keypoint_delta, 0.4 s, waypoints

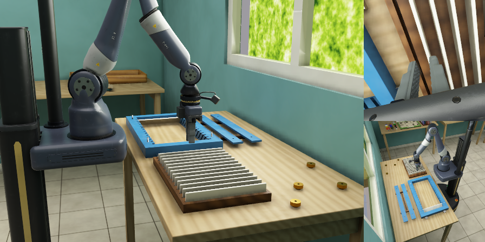R 28 381 1269, 0 100 0, 27 0 -96, 18. Base. Camera 448, 0 24 97, 100 0 0

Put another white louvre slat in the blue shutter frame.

R501546494501500500501500500 B500500500
